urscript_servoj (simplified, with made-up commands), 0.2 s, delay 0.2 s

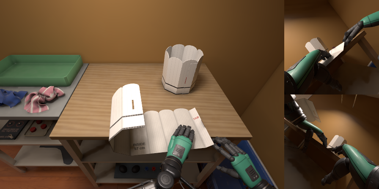R joints -26 13 21 98 129 -51 -114, 382 -294 766, 71 39 -59, 52 29 80, 96, tips 15 -12 123, 21 104 125, 4 106 126, -13 107 122, -28 105 102. L joints 25 9 -74 87 119 40 -93, 431 -184 772, 59 -35 -73, -63 37 -68, 96, tips 15 12 123, 21 -103 124, 4 -107 125, -13 -107 121, -28 -104 102. Torso joints 258. Base. Head 0 36. Camera 133 0 1318, 74 0 -67, 0 -100 0
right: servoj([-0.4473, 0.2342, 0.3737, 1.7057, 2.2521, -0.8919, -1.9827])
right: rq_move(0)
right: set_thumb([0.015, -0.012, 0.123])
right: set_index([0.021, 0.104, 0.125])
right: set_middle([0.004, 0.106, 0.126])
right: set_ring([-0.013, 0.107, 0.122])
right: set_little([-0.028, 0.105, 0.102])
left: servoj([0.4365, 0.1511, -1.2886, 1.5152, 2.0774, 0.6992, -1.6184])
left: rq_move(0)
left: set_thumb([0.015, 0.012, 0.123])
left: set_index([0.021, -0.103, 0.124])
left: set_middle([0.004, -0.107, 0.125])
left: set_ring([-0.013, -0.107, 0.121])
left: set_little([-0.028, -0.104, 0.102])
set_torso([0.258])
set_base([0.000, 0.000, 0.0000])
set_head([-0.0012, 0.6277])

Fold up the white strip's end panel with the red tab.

right: servoj([-0.3645, 0.2739, 0.2895, 1.7266, 2.2154, -0.7759, -1.9221])
right: set_index([0.021, 0.107, 0.124])
left: servoj([0.4400, 0.1454, -1.2862, 1.5014, 2.1147, 0.7004, -1.6454])
left: rq_move(24)
left: set_thumb([0.015, 0.013, 0.123])
left: set_index([0.021, -0.091, 0.128])
left: set_middle([0.004, -0.106, 0.125])
left: set_ring([-0.012, -0.106, 0.121])
set_base([0.000, 0.000, 0.0001])
